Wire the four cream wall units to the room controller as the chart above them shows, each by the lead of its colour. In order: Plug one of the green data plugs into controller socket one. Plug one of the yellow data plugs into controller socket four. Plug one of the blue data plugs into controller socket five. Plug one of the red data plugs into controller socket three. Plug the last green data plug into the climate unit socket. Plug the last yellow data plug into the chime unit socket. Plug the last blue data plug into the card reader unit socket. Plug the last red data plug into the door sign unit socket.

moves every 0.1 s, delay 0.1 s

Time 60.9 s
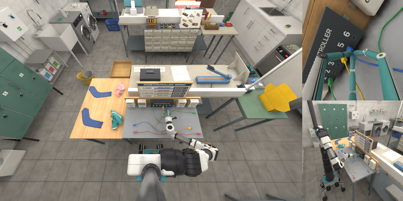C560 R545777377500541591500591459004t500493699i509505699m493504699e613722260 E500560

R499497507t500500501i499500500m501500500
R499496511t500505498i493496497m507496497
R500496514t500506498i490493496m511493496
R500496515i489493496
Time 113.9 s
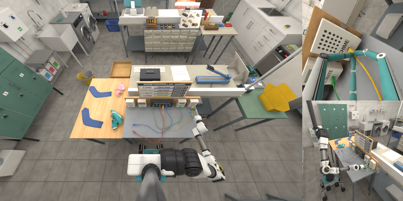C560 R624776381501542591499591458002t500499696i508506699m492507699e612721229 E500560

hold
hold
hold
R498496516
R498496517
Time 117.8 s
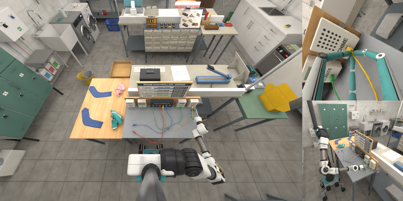C560 R624777376501541591500591459006t500491700i508505700m492505700e610721224 E500560

R499496511m501500500
R499496512
R498497513t500496502i497498499m502499499
R498497514i497497499
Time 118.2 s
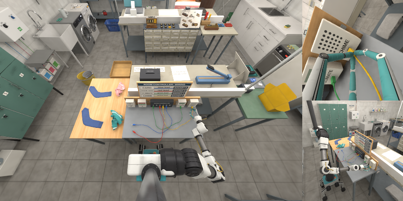C560 R624776380501541591499591459003t500498697i509506700m491506700e611721227 E500560

R499497514t500491504
R499496514i496496499m503495499
Rt500500499i494494499m505493499
Rt500502499i493493499m506492499
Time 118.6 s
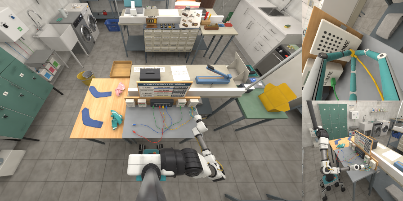C560 R624776381501542591499591458013t500489701i511508700m489508700e612721229 E500560

Ri493492498m509493497
Ri490495497m510495497
Ri490497497m511497497
Ri489497497m512497497
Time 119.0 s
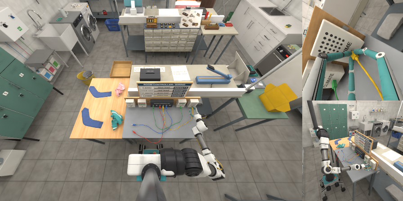C560 R624775383501541591500591459010t500491700i512503701m487503701e612721229 E500560

Ri488498496m513498496
Rt500497500i489499496m511500496
Rt500492500i494503496m507503496
Rt500492500i496504496m505504496
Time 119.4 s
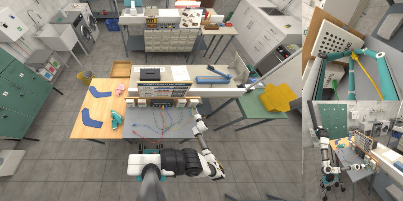C560 R624775383501541591500591459011t500489700i512503700m488503700e612721229 E500560

Ri496504497m505504497
Ri496503498m505503498
Ri496503498m504503498
R499499497t500498500i498503499m503504499
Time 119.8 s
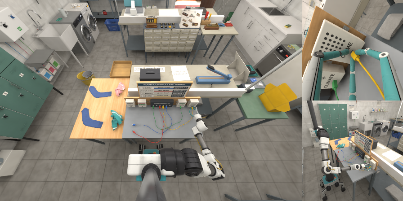C560 R624775383501541591500591459019t500483700i513507698m487507698e612721229 E500560

R499500494i499503499m502503499
R499501490t500497500i501504500m500504500
R499501488t500497500i502504500m498504500
R499501488i503503501m497503501
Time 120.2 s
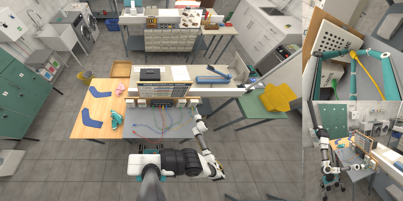C560 R624776381501541591500591459025t500480700i514511698m486511698e612721228 E500560

R499499490i504500501m497500501
R499497492i503498501m497498501
R499497494i502498501m497498501
hold
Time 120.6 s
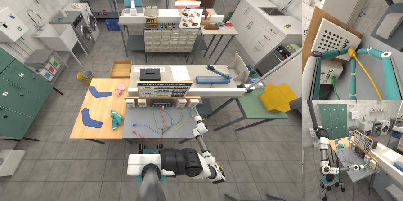C560 R624776377501541591500591459030t500478700i518511699m482511699e611721225 E500560

hold
hold
R499499498t500504500i498498500m503498500
R499500497t500504499i497498499m504498499
R498501496501500500500t500511496i487492495m513492495
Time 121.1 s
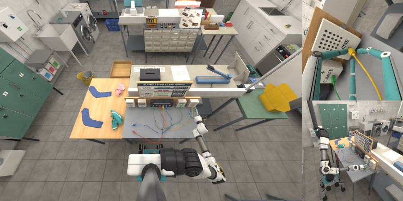C560 R624776377501541591500591459025t500481700i517510699m484510699e611721224 E500560

R498502496t500501500i499500500m501499500
R499501496t500507498i492495497m509495497
Rt500497502i504502503m496503503
Ri503502502m496502502
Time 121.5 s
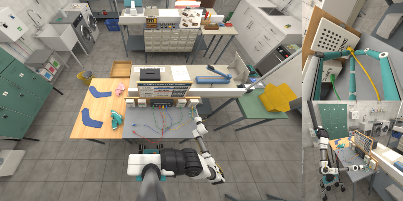C560 R624777376501541591499591459009t500488697i509505697m491505697e610722223 E500560

Rt500498502i503502502m498501502
Rt500504500i497498500m504498500
Rt500505500i496498500
Rt500504500i496498500m503498500
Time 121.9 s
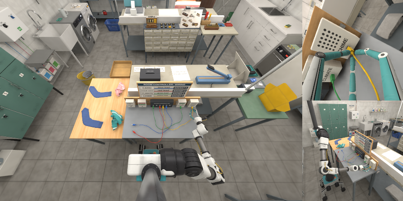C560 R624777376501541591499591459012t500488699i511506699m490506699e610722223 E500560

Rt500502499i497498499m503498499
Rt500510496i488493495m513492495
R499499501t500502499i498499499m502499499
R499498505t500505499i492496497m508496497
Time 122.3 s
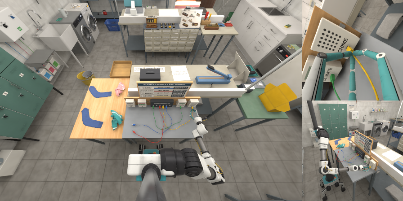C560 R624777376501541591499591459002t500494697i508503698m494503698e610722223 E500560

R499497510t500503500i493497498m506497498
R499496513
R498495515m506496498
R497494516t500501500m507495498
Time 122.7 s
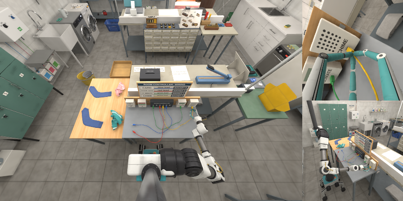C560 R624777378501541591499591459001t500497697i507506698m494505698e610722226 E500560

R497494517
R498495515i491494497
R499494514
Rt500497501
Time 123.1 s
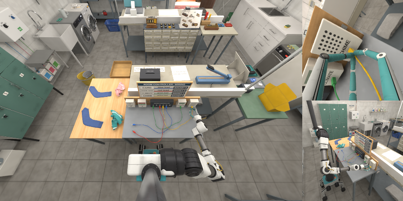C560 R623776381501541591499591459000t500500696i509504699m492506699e612721229 E500560

hold
hold
R500499507
R500501503
R500501499t500493502i496498499m504496498
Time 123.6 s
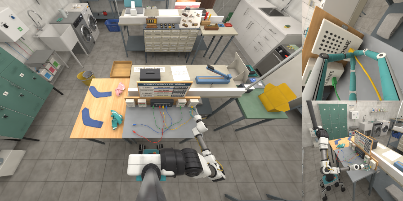C560 R624776381501541591499591459001t500500696i509505699m492506699e612721229 E500560

R499501496t500486503i504503500m496502499
R499499494t500481503i510508501m490507500
R499496492t500482503i511508501m489508501
R499490490t500493501i506504501m493504501
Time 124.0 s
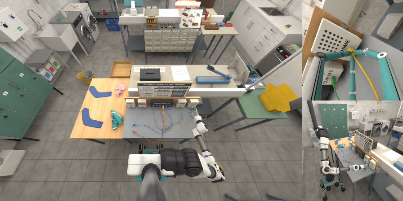C560 R624776378501541591499591459022t500482699i515509699m485509699e611721225 E500560

R498484487500499500500
R492475480500498499500e508483478
R483471472500496499500e509477471
R467477470499491499500e510475472
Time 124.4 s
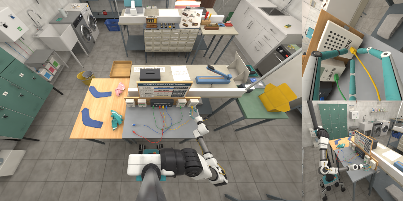C560 R623772374500541591500591459031t500478700i519511700m481511699e613718221 E500560

R453487474499487499500e513475481
R443495481499484499500e514478491
R439498484499483499500e515480497
R438498486499482499500
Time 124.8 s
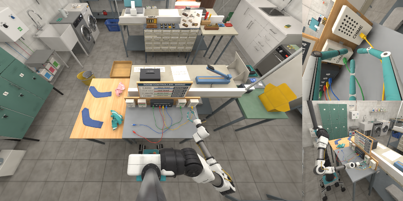C560 R605766364486542590508591459031t500478700i519511700m481511699e617709212 E500560

R438499486499482499500
R439498487499482499500
R439499487498483499500
R438498487498483499500
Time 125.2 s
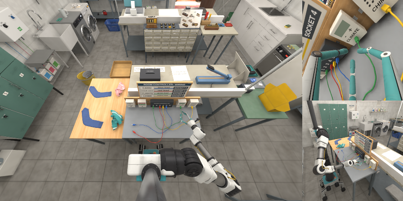C560 R585766360470543585517590460031t500478700i519511700m481511699e621705214 E500560

R438499488498482499500
R438498488499482499500
R438499489499482499500
R437498489499482499500
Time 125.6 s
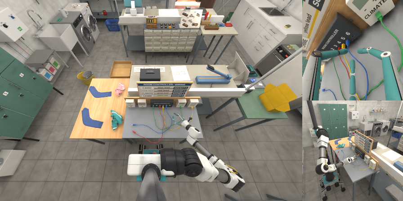C560 R562766355454546576526589463031t500478700i519511700m481511699e627701222 E500560

R437498489498482498500
R437498489498482498500
R438499489498482499500e508495547
R438499489498482499500e503498549
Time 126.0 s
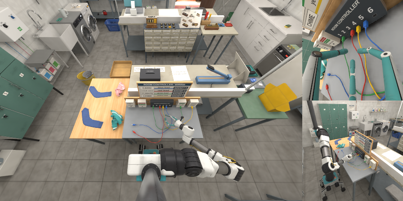C560 R538766350440548564536588468031t500478700i519511700m481511699e631699236 E500560

R437499488498482499500e501498552
R437499488498483498500
R437500489498483498500
R437500489498482498500
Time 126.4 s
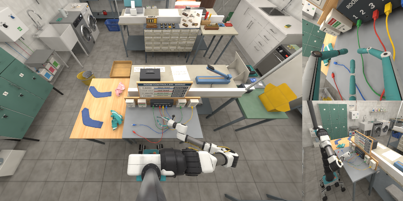C560 R516766346429550549543587475031t500478700i519511700m481511699e630700253 E500560

R437500488498482498500e485496566
R436501488498482498500e480493571
R436502488498482498500e474490574
R436502489499482498500e468487576
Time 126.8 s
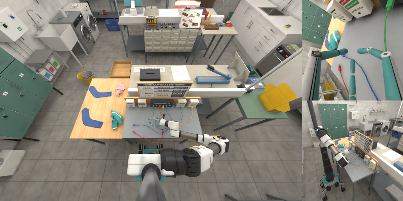C560 R493767341421552532549586483031t500478700i519511700m481511699e625701276 E500560

R436503489499482498500e462485575
R437507489498483498500
R440512489498485498500
R450522491499490499500
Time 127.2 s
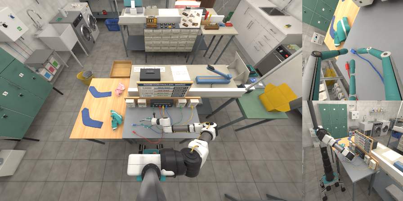C560 R470768336417553514553585492031t500478700i519511700m481511699e611698302 E500560

R463530493
R477529495
R486520497
R493511499
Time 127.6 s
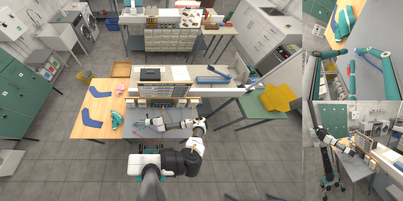C560 R456778333416554506554584496031t500478700i519511700m481511699e598704310 E500560

hold
hold
hold
hold
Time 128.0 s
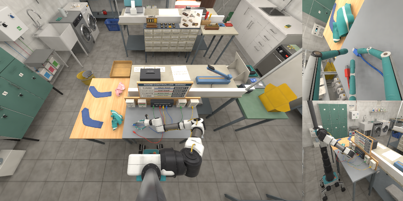C560 R454781333416554506554584496031t500478700i519511700m481511699e596706310 E500560

hold
hold
R499500499
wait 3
R496501501500496500500
R493503503500493500500
R490506504
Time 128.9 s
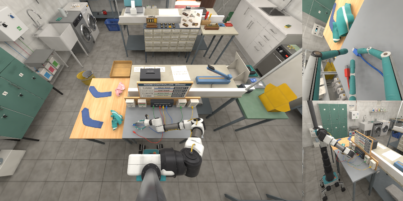C560 R454781333416554506554584497031t500478700i519511700m481511699e595706311 E500560

R490509502500497499500
R491511498
R493512498
R495510499
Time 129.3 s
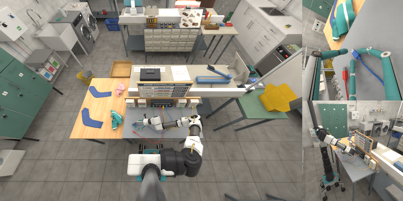C560 R451784334416554501554584500031t500478700i519511700m481511699e591704315 E500560

R497507500
R498503499500500500500
R499503499
Rm500503501
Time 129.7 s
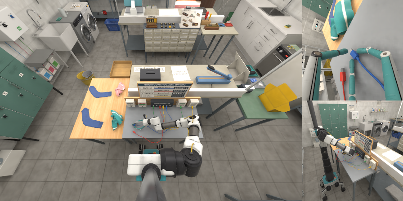C560 R450787334416554501554584500029t500478700i518509699m481509699e589705315 E500560

Rt500503500i497501500m502502501
Rt500509500i492498500m507499501
Rt500512500i489496500m511497500
Rt500504499i495499499m506499499
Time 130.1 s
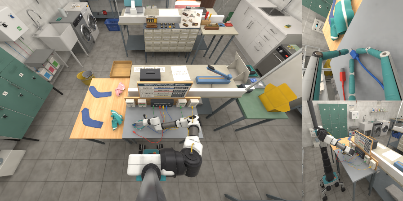C560 R450787334416554501554584500022t500482700i515507699m483507699e589706315 E500560

Rt500509496i487494494m514494494
Rt500516493i476488489m525489489
Rt500519491i470485485m530486485
Rt500516493
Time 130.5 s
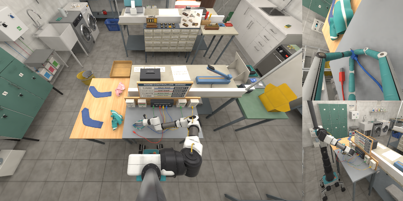C560 R450787334416554501554584500009t500493697i512504698m488504698e589706315 E500560

Ri470486486m530486486
Rt500513495m530487486
hold
Ri470487486
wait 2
R500493499
R501487500i469488485m531488485
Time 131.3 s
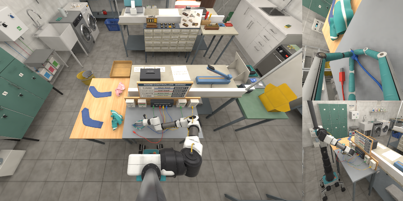C560 R450787334416554501554584500007t500494696i511504698m488503698e589706315 E500560

R502481500500505500500
R501478500500510500500
R499476500500516500500
R497474502500520500500
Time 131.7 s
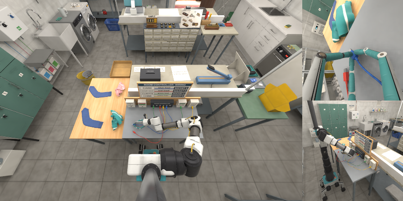C560 R451781334416554507554584495007t500494696i511504698m488503698e594708309 E500560

R496475504500523500500
R495475506501524500500
R492477509501524500500
R490480512501524500500t500512495i468488485m532489485
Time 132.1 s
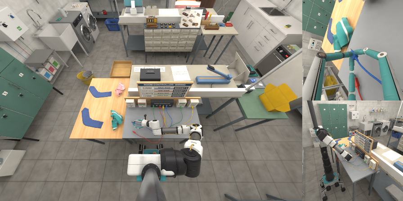C560 R450773337421555526552584483007t500494696i511504698m488503698e594719299 E500560

R488484515500524500500
R487488517500524501500
R486492519501524500500
R486495519501524500500
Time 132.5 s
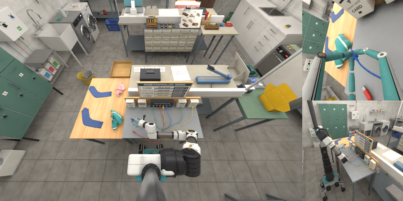C560 R447767345433555550544584467007t500494696i511504698m488504698e580733288 E500560

R485496520501524500500
R485498520500524500500t500512496i467489485m533490485
R484500520500524500500
R485502520500524500500
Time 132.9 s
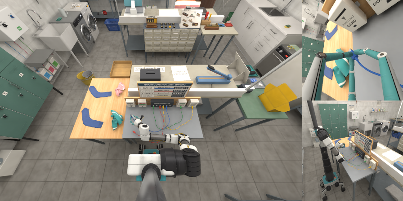C560 R444766353448555565534584457007t500494696i511504698m489504698e567739284 E500560

R485504521501523500500i467489484
R486506521501523499500
R486508521500523499500
R487510520500523500500t500511496
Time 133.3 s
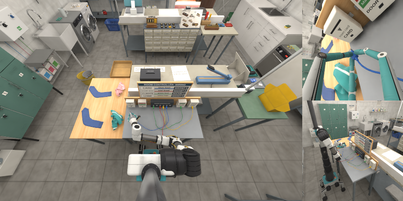C560 R440768363471554579519584449007t500495696i511504698m489504698e542743279 E500560

R488511520500523500500
R490512520500522500500
R493511521500517500500i466490484
R495510522500511500500
